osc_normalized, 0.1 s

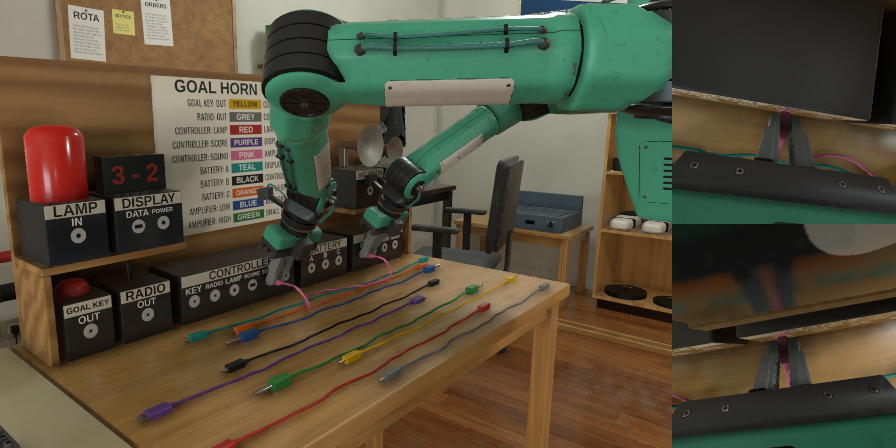R 713 -50 50, 49 -1 -87, -3 -100 0, 11. L 719 243 51, 47 0 -88, -2 -100 -2, 11. Base. Camera -57 955 359, 64 -74 -19, -76 -65 0

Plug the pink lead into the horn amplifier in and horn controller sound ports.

[-0.011, -0.001, -0.001, 0.000, 0.000, 0.000, 1.00, -0.012, 0.001, 0.002, 0.000, 0.000, 0.000, 1.00, 0.000, 0.000, 0.000]
